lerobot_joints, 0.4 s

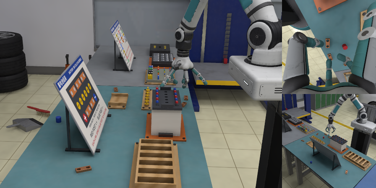R joints 55 33 120 0 27 24, 315 -361 120, 0 0 -100, 19 -98 0, 50, tips 0 -36 137, 113 -37 129, 19 26 133, -19 26 134, -112 -37 129. Torso joints 774. Base. Camera 587 1311 684, -4 -94 -34, -100 4 1
{"j1.pos": 54.8, "j2.pos": 33.0, "j3.pos": 120.2, "j4.pos": 0.0, "j5.pos": 27.0, "j6.pos": 24.1, "grip.pos": 32, "thumb_x.pos": 0.0, "thumb_y.pos": -35.6, "thumb_z.pos": 137.4, "index_x.pos": 113.2, "index_y.pos": -36.6, "index_z.pos": 128.9, "middle_x.pos": 18.8, "middle_y.pos": 25.6, "middle_z.pos": 132.9, "ring_x.pos": -18.9, "ring_y.pos": 26.1, "ring_z.pos": 133.6, "little_x.pos": -112.4, "little_y.pos": -36.8, "little_z.pos": 129.1, "t1.pos": 773.7, "forward.pos": 0.0, "left.pos": 0.0, "turn_left.pos": 0.0}

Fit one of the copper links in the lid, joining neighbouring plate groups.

{"j1.pos": 58.3, "j2.pos": 38.0, "j3.pos": 116.0, "j4.pos": -0.4, "j5.pos": 26.1, "j6.pos": 4.3, "grip.pos": 29, "thumb_x.pos": 0.0, "thumb_y.pos": -31.4, "thumb_z.pos": 134.1, "index_x.pos": 112.6, "index_y.pos": -36.6, "index_z.pos": 129.5, "middle_x.pos": 17.9, "middle_y.pos": 24.8, "middle_z.pos": 133.1, "ring_x.pos": -17.7, "ring_y.pos": 23.7, "ring_z.pos": 131.9, "little_x.pos": -113.4, "little_y.pos": -36.8, "little_z.pos": 129.1, "t1.pos": 773.7, "forward.pos": -0.1, "left.pos": -0.1, "turn_left.pos": 0.0}
